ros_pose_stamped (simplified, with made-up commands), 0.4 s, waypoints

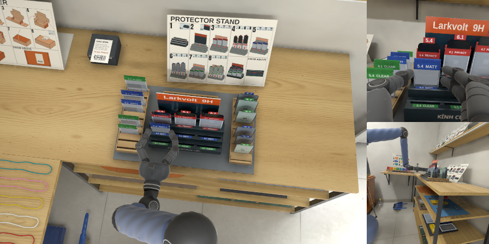R 934 46 978, 99 -11 -1, -11 -99 0, 65, tips 0 -45 177, 15 43 178, -15 43 178. Base. Camera 518 -47 2200, 36 0 -93, 1 -100 0
pose: {position: {x: 0.9342, y: 0.0458, z: 0.9778}, orientation: {x: 0.709, y: -0.040, z: 0.703, w: 0.038}}
gripper: {position: 0.0654}
thumb: {thumb_x: 0.0000, thumb_y: -0.0449, thumb_z: 0.1769}
index: {index_x: 0.0152, index_y: 0.0430, index_z: 0.1776}
middle: {middle_x: -0.0152, middle_y: 0.0429, middle_z: 0.1780}
base: {forward: 0.0000, left: 0.0000, turn_left: 0.000}

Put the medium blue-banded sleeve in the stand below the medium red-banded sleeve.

pose: {position: {x: 0.9201, y: 0.0728, z: 1.0194}, orientation: {x: 0.726, y: -0.033, z: 0.685, w: 0.043}}
gripper: {position: 0.0890}
thumb: {thumb_x: 0.0000, thumb_y: -0.0569, thumb_z: 0.1769}
index: {index_x: 0.0152, index_y: 0.0550, index_z: 0.1786}
middle: {middle_x: -0.0152, middle_y: 0.0549, middle_z: 0.1780}
